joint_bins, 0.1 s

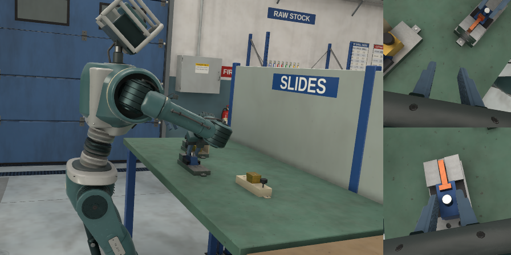R joints 67 8 -82 88 -103 59 -16, 420 152 73, -1 57 -82, 100 1 -1, 29. L joints 31 98 -43 111 -57 54 -57, 394 375 153, 29 -50 -81, -86 -50 0, 36. Torso joints 439. Base. Camera -231 -1392 451, 38 91 -15, 93 -37 7

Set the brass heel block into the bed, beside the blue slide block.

129 129 129 130 129 129 129 66 128 128 128 128 128 128 128 84 128 128 128 128
